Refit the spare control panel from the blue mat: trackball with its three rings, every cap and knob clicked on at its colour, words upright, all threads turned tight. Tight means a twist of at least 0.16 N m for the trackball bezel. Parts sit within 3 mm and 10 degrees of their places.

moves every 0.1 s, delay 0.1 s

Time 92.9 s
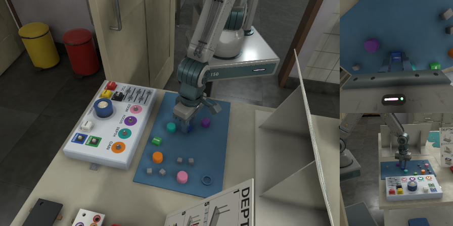C547 R519660384500600501438501421024e550535432

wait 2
R498493500500501500500
R495486499500504500500
R486477497500512500500
R475473495500522500500
R464473493500533500500
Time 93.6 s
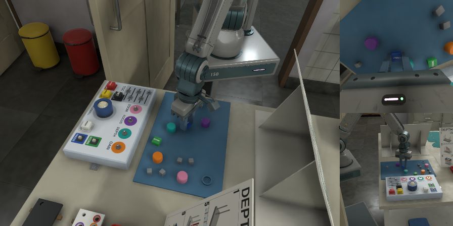C547 R517655384500600501433501426024e550534435

R457478492500541500500
R453483491501544500500
R451486490501544501500
R451489490500544501500
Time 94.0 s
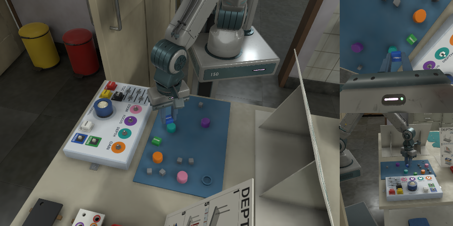C547 R500645381501600501404501471024e548535433

R451491490499545501500
R450493491500545500500e484525478
R450494490500545500500
R451497489500544501500
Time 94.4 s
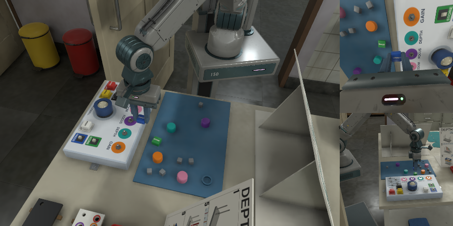C547 R480641377501600501406500534024e542544425

R450498491500545501500
R450500491499545501500
R450502490499545500500
R450504490499544500500
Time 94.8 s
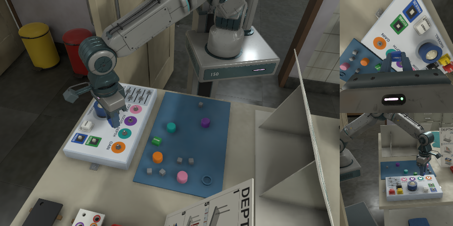C547 R459640373500600501445499584024e531557417

R452507491500544500500
R460511493500539501500
R471513494499531501500
R483511496499521501500
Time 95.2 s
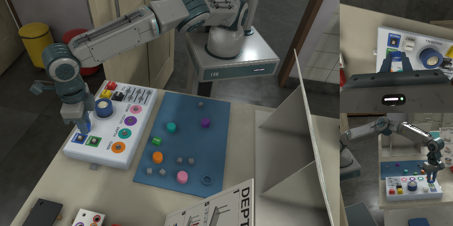C547 R440643369501600502503498600024e513576416

R492507498499512500500
R499504499500505500500
R500501500
hold
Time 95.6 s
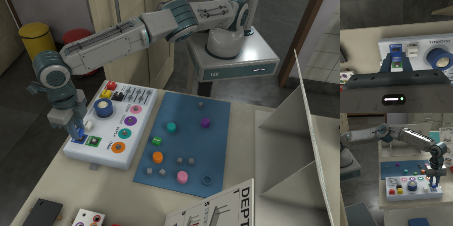C547 R436646368501600501524499597024e508583417

hold
R500502500
R499505499499500500500
R499508499
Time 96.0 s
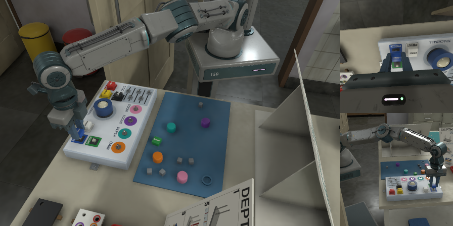C547 R436647368500600501524499597024e508583417

R499508500
R500508500
R500508500
R501508500
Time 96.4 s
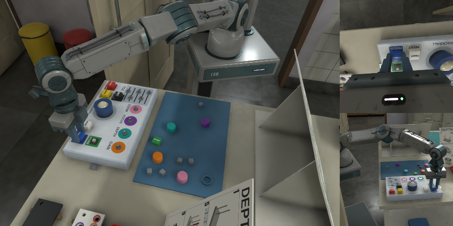C547 R435650368500600500524500597024e508584416

R500508500
R500509500
R500508500
hold
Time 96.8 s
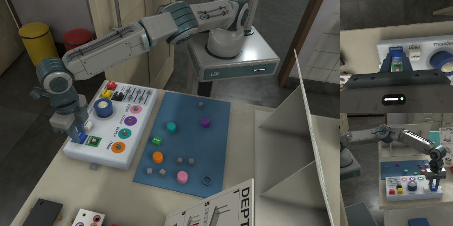C547 R435651368500600500524500597024e508584416

hold
R500503500
R500499500
hold
R500498500
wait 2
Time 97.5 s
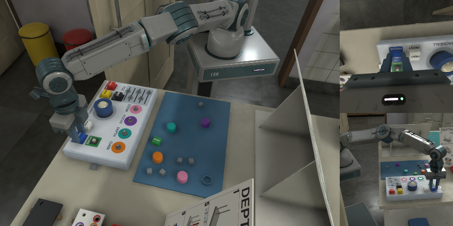C547 R435651368500600500524499597024e508584416

R500498500500501500510
hold
R500499500500500500500
hold
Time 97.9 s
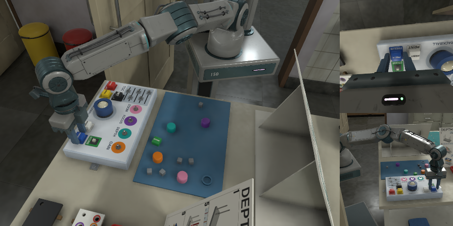C547 R435650368500600501524499597034e508584416

R501497500500499500500
R502490500500498500500
R511484500500494500500
R525484501500487500500e530471491
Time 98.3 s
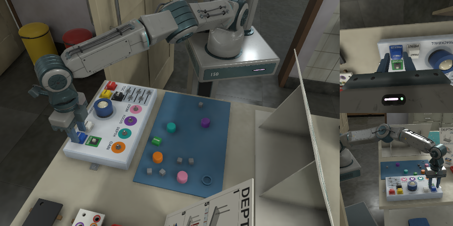C547 R436648368500600500522499598034e508583416

R540487501500478500503
R548492502500471501500
R551497503500466500500
R553500503500464500500
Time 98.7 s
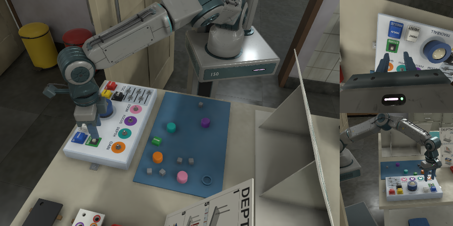C547 R452644368500600500489500599037e523569413

R552503502501464500500
R552505502501464500500
R551508502501465500500
R551509502500465500500
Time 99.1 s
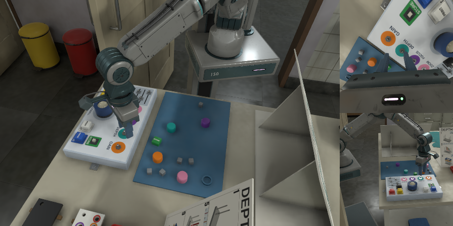C547 R474645369500600500441500581037e539555416

R546511502500467500500
R537511502500471500500
R525511501501479500500
R513509500501488499500e506500499
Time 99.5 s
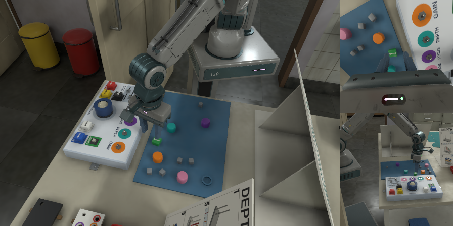C547 R491650370500600500412500548037e547547420

R506506500500495499500
R502503500500498500500
hold
hold
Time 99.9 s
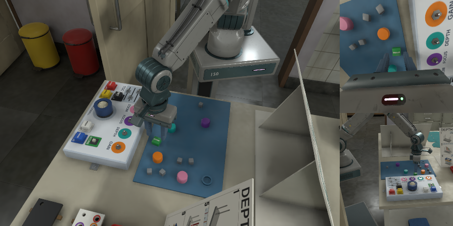C547 R494652370500600500408500540037e549547420

hold
R499507501500501500500
R500514501500502500500
R500518501
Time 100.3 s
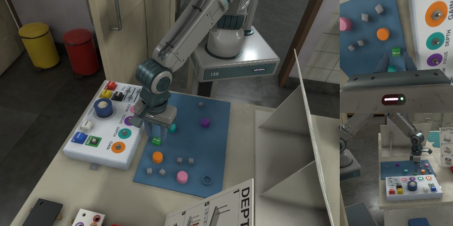C547 R493654370500600500409500541037e549547419

R500516500
R500512500
R501507499
R500503500
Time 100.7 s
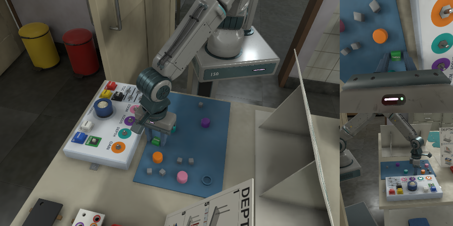C547 R493660370500600501409500542037e547550417

hold
hold
R500500500500500500463
hold
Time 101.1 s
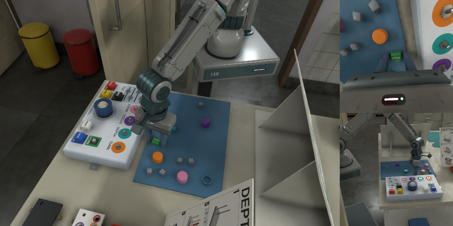C547 R493660370500600501409500542037e547550417

hold
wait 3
R500492500500502500500
R498484500500504500500
R487475498500512500500
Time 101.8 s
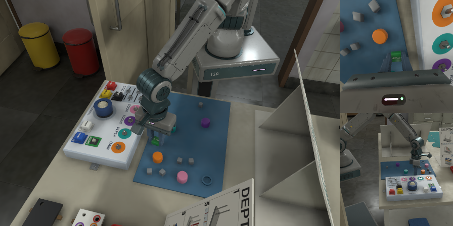C547 R493659370500600501410500543024e547550417

R475471497500521499500
R461473496501531499500
R453478495501538500500
R448485494500543500500
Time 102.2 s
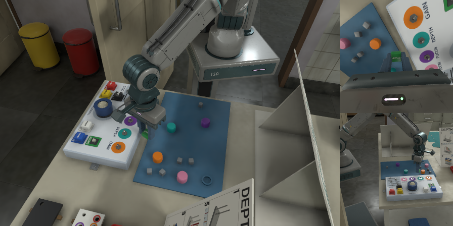C547 R484648369501600501425500566024e545550418

R447490494500544500500
R446495495500543500500
R447499494500542501500
R455503496500537501500
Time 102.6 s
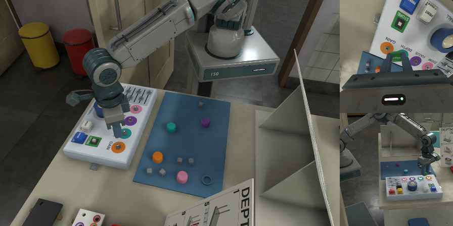C547 R463644367501600502477499597024e532562413

R466506497499530501500
R480507498499520501500
R490507498499511500500
R497504499500505500500
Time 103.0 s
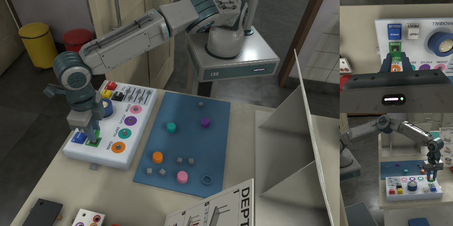C547 R448645366501600501520499598024e520574412

hold
hold
R500502500
R499505500499500501500e503503497
